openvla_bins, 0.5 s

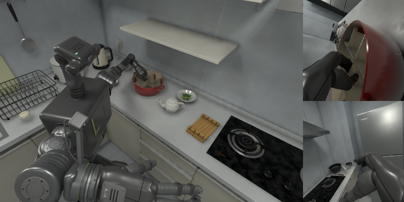R 39 152 331, 74 12 66, 64 16 -75, 96, tips 15 -12 123, 21 106 124, 4 106 125, -13 107 122, -28 104 102. L -63 -197 1504, 46 59 67, -45 -49 74, 0, tips 17 -44 121, 21 -57 125, 5 -55 123, -9 -38 58, -21 -38 54. Base. Camera 907, 3 -75 -66

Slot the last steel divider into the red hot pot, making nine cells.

128 128 128 128 128 128 255 128 128 128 128 128 128 128 128 128 128 128 128 128 128 128 128 129 128 128 128 128 22 127 146 134 129 119 130 129 119 130 128 128 128 128 128 128 128 128 128
